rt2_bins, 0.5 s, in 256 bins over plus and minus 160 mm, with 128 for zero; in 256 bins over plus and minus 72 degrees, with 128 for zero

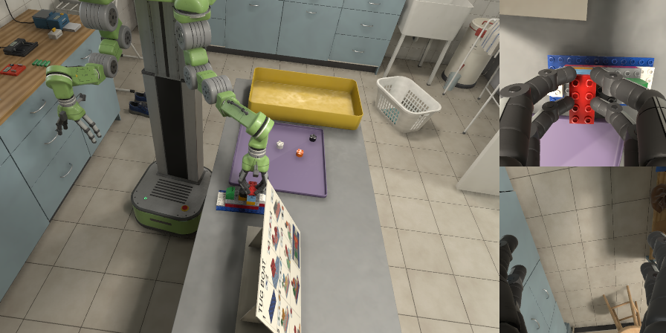R 428 -166 107, 0 0 -100, 0 100 0, 126, tips 18 -74 147, 18 74 147, -18 74 147, -18 -74 147. L 500 567 112, 19 4 -98, 18 -98 0, 13, tips 18 15 147, 18 -14 146, -18 -17 147, -18 17 147. Base. Camera 1300 673 1044, -69 -11 -71, -24 97 8

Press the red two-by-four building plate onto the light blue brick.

0 128 128 128 128 128 128 0 128 128 128 128 128 128 128 128 128 128 128 128 128 128 117 128 128 128 228 128 128 128 128 128 128 128 129 126 128 126 127 128 128 128
